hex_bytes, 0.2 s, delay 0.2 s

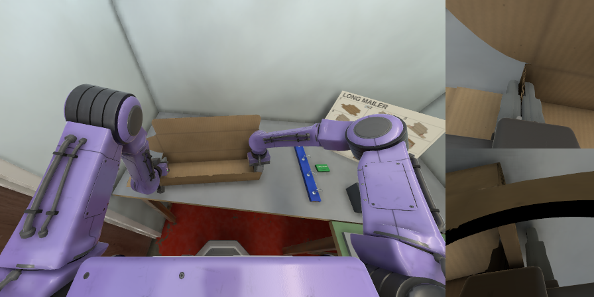R 181 669 372, 14 98 -11, 99 -14 9, 18. L -293 623 401, -7 57 82, 100 0 8, 5. Base. Head 0 53. Camera 687, 0 79 61, 100 0 0

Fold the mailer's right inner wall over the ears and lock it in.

7F47C27CA9097F5812D7C8067FD80880081A7FCC83800800800800800
